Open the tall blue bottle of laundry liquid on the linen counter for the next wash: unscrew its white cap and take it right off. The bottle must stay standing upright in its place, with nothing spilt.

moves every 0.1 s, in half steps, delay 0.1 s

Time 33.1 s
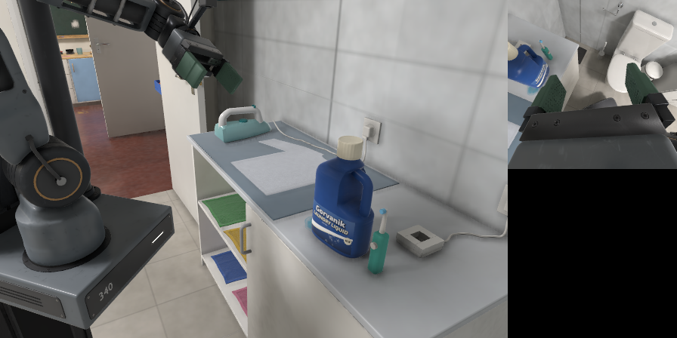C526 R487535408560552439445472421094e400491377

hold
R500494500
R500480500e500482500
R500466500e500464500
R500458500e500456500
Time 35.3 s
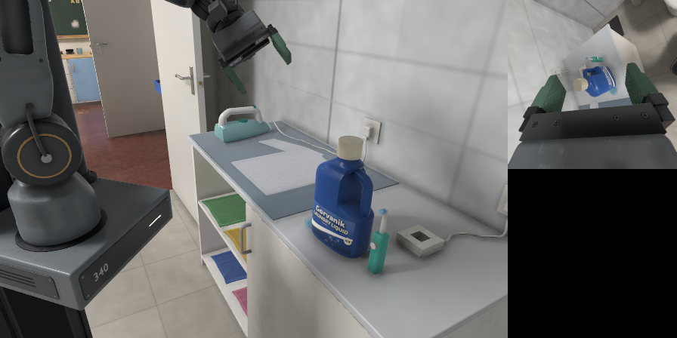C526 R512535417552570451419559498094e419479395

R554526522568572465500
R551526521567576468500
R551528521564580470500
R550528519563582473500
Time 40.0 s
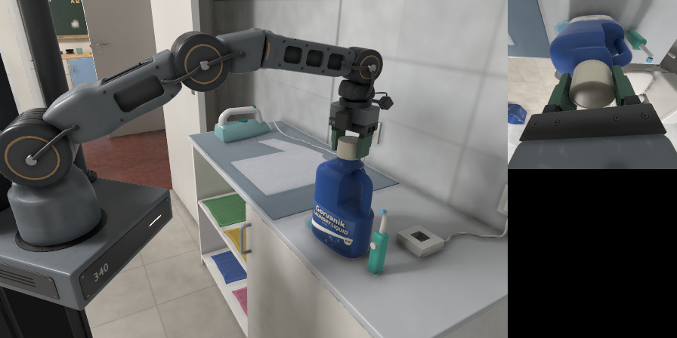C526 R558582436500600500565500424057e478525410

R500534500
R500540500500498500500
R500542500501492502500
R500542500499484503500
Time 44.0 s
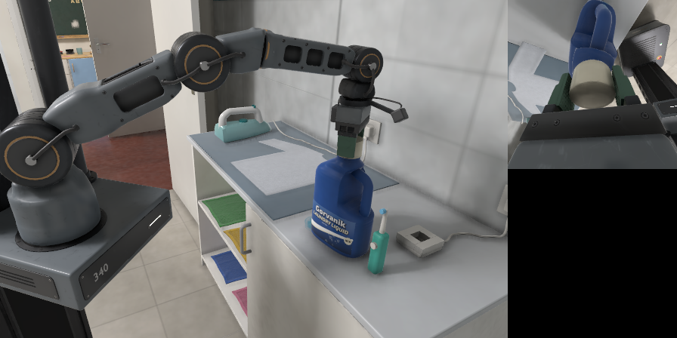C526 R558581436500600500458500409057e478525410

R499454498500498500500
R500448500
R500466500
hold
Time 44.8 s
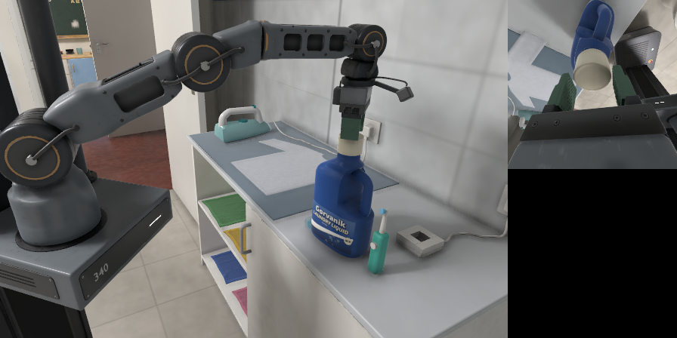C526 R558571436500600500459500409058e478525410

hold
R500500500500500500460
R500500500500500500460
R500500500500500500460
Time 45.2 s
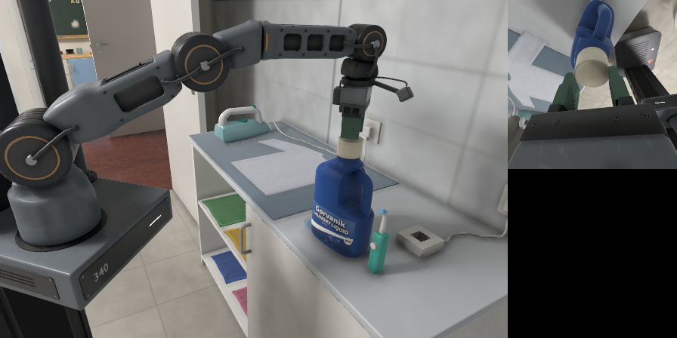C526 R558571436500600500459500409047e478525410

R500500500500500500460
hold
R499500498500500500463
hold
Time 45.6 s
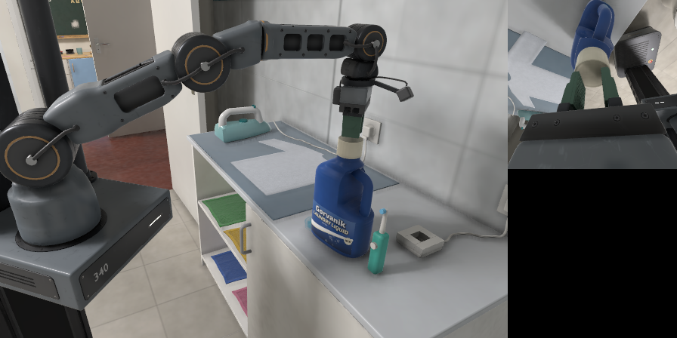C526 R558571436500600500459500409019e478525410

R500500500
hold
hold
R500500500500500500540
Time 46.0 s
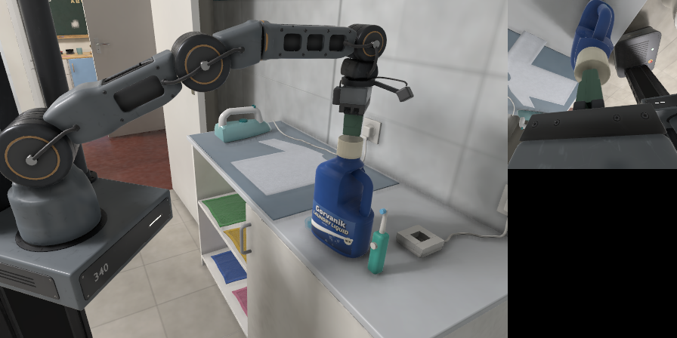C526 R558571436500600500459500409000e478525410

R500500500500500500540
R500500500500500500540
R499500498500500500540
R499500498500500500540
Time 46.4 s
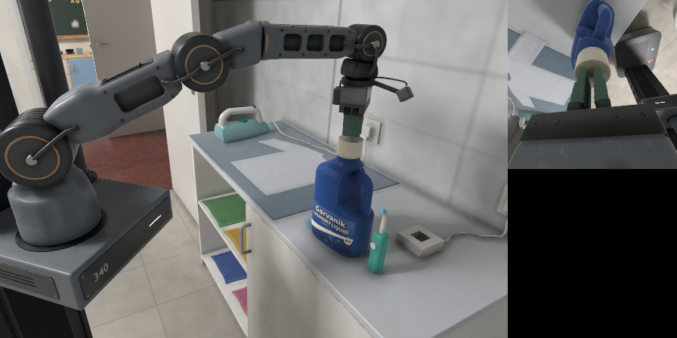C526 R558571436500600500459500409018e477525410

R500500500500500500540
R500500500500500500540
R500500500500500500540
R500498500502500499535
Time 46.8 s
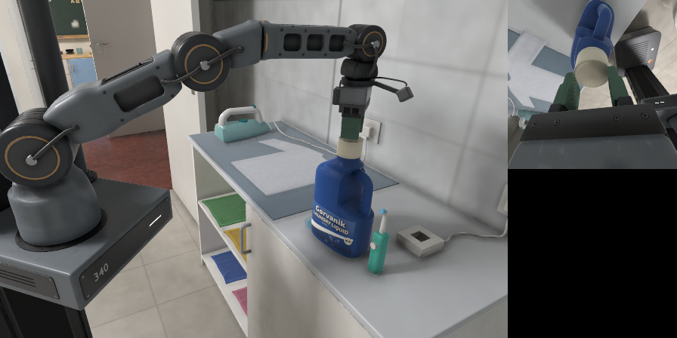C526 R558571436500600500459500409054e477525410

hold
R500500500500500500500
hold
hold
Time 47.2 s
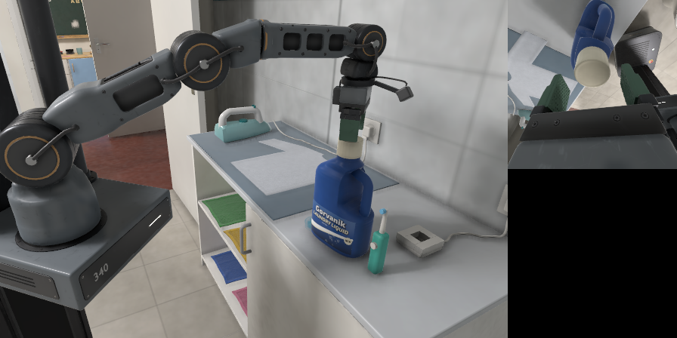C526 R558571436500600500459500409080e477524410

hold
R500508500
R502522499
R502532499
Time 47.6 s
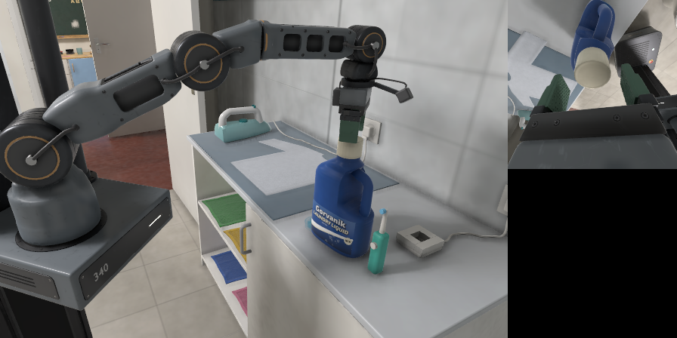C526 R558573436500600500459500409080e477524410

R500538500500502500500
R499536498500502500492
R500528500
R500516500
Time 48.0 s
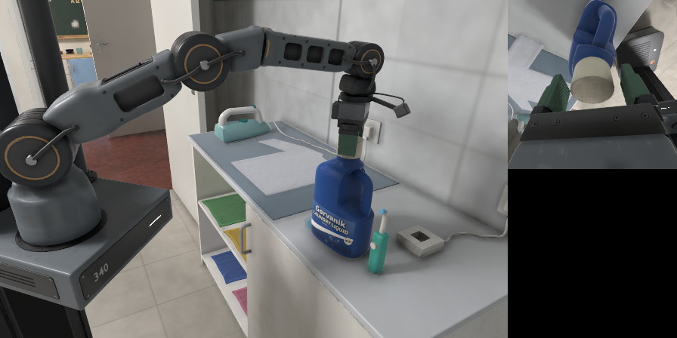C526 R558580436500600500459500409075e478525410

hold
R500500500
R500500500500500500460
R500500500500500500460
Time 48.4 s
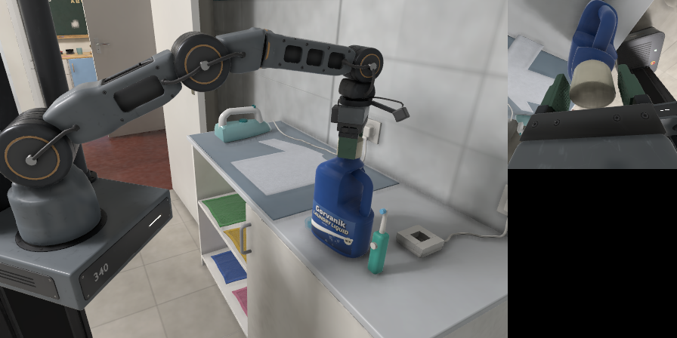C526 R558581436500600500459500409064e478525410

R500498500500500500460
R500498500500500500460
R500498500500500500490
R500498500500500500490
R500498500500500500490
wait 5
R500506500
R500514500500498500500
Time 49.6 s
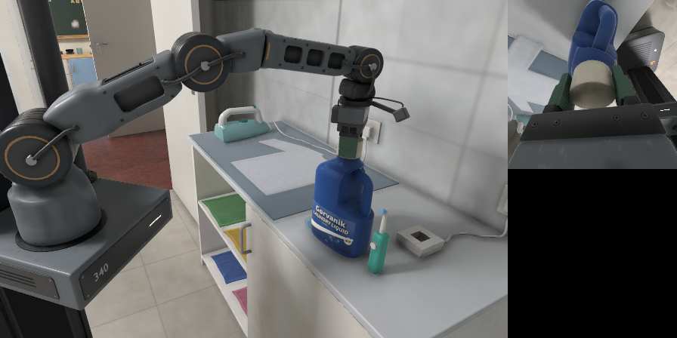C526 R558581436500600500459500409057e478525410

R500516500500486500500
R500514500500472500500
R500512500500464500500
R502508499500462500500
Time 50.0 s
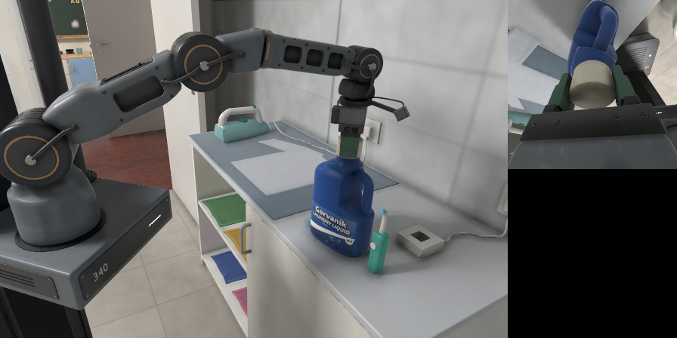C526 R558581436500600500474500404057e478525410

R502504499500472500500
R502498499500484500500
R500484500
R500468500
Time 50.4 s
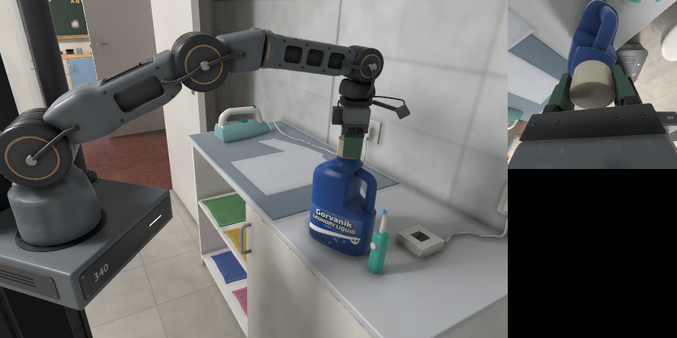C526 R558581436500600500486500401057e478525410

R498442501
R497424499
R495434499
R499490498
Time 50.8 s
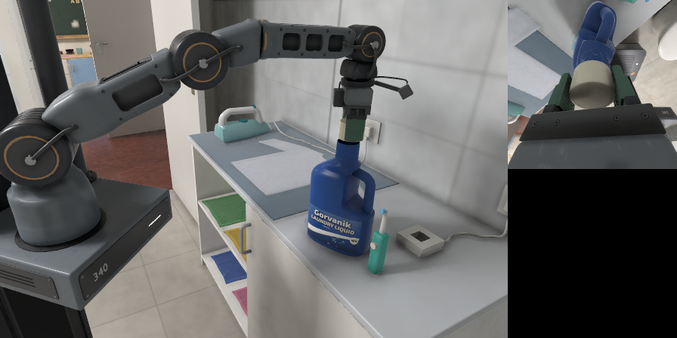C526 R558568436501600500487501401057e477524410

R502516499
hold
hold
R492500514
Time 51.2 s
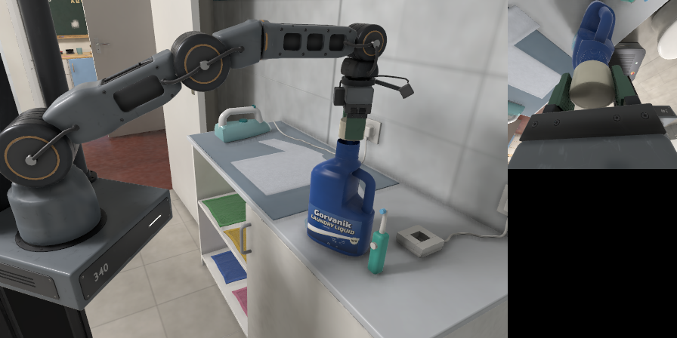C526 R558571436500600500487500401057e478525410

R481498532
R468496560
R456494583
R444494599
